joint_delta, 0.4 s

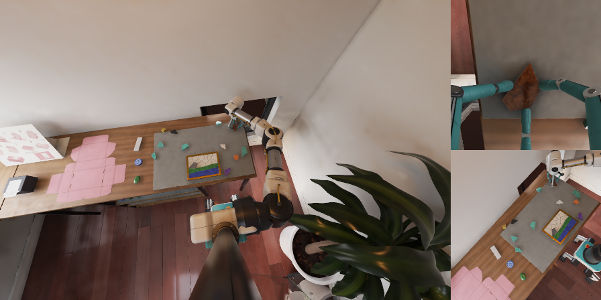R joints 74 23 -89 58 80 -77 -24, 714 -210 876, 0 0 -100, 51 86 0, 45, tips 0 -29 199, 25 15 199, -25 15 199. Torso joints 468. Base. Camera 39 -17 1970, 39 -6 -92, -17 -99 0

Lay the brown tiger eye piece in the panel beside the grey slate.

R515529507572495476551485t500516496i479487494m520487493 B500500500
